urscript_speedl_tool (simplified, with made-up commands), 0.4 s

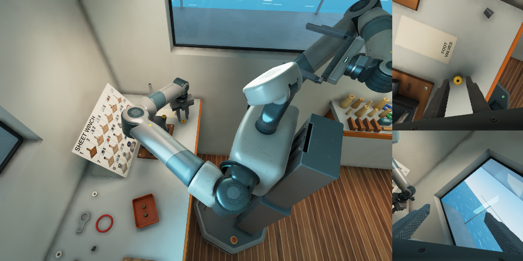R 344 377 607, -71 8 70, 48 -67 57, 128. L -83 924 729, -1 100 0, 91 1 41, 38. Base. Camera 1783, 0 82 57, 100 0 0

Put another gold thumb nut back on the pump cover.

right: speedl(in_tool([0.000, 0.000, 0.000, 0.00, 0.00, 0.00]), a=5)
right: rq_move(0)
left: speedl(in_tool([-0.003, -0.001, 0.020, -0.02, 0.00, 0.00]), a=5)
left: rq_move(179)
set_base([0.000, 0.000, 0.000])
